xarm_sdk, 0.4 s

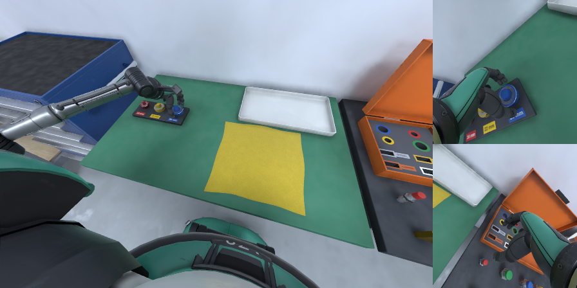R 421 -426 184, 0 0 -100, 100 0 0, 70, tips 15 5 125, 24 89 125, 6 89 125, -10 40 66, -22 39 60. L 540 333 34, 1 0 -100, -100 -3 -1, 71, tips 15 -4 124, 24 -89 125, 6 -90 126, -10 -41 65, -21 -39 59. Base. Head 16 49. Camera 135 21 466, 52 18 -83, 27 -96 -4
right.set_servo_cartesian([421.1, -425.9, 183.5, -180.0, 0.0, 90.0])
right.set_gripper_position(617)
right.move_thumb(15.1, 4.7, 124.6)
right.move_index(23.8, 89.4, 125.4)
right.move_middle(6.2, 89.5, 125.3)
right.move_ring(-10.1, 40.2, 66.1)
right.move_little(-21.7, 38.9, 59.8)
left.set_servo_cartesian([540.2, 332.9, 34.4, -179.6, 0.0, -88.4])
left.set_gripper_position(625)
left.move_thumb(15.1, -3.9, 124.5)
left.move_index(24.0, -89.3, 125.5)
left.move_middle(6.5, -89.6, 125.8)
left.move_ring(-10.0, -40.5, 65.4)
left.move_little(-21.2, -38.7, 59.0)
base.move(0.0, 0.0, 0.0)
head.move(15.9, 48.6)

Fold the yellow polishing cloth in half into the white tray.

right.set_servo_cartesian([418.6, -389.0, 175.3, -180.0, 0.0, 90.0])
right.set_gripper_position(620)
right.move_thumb(15.3, 4.4, 124.6)
right.move_index(23.8, 89.2, 124.6)
right.move_middle(6.2, 89.7, 125.4)
right.move_ring(-10.1, 40.2, 66.5)
right.move_little(-21.4, 38.8, 60.2)
left.set_servo_cartesian([533.9, 322.3, 74.6, -179.6, 0.1, -88.4])
left.set_gripper_position(626)
left.move_thumb(15.2, -4.0, 124.5)
left.move_index(24.0, -89.6, 125.5)
left.move_middle(6.5, -89.8, 125.9)
left.move_ring(-9.8, -40.0, 65.0)
left.move_little(-21.3, -39.1, 58.3)
head.move(15.8, 48.6)
